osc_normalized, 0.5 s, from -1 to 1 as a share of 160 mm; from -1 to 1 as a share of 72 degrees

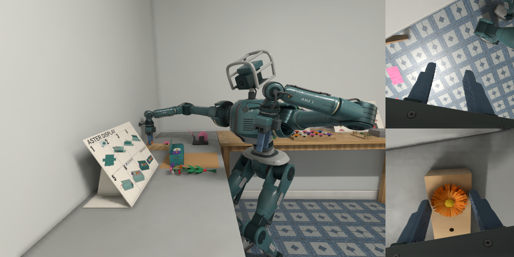R 439 -598 56, 0 0 -100, -56 -83 0, 56. L 351 315 202, 2 -15 -99, -98 -21 1, 40. Base. Camera 950 745 416, -55 -82 -19, -83 56 -4

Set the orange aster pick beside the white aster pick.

[0.000, 0.000, -0.001, 0.000, 0.002, 0.000, 0.15, 0.000, 0.000, 0.000, 0.000, 0.000, 0.000, 0.26, 0.000, 0.000, 0.000]
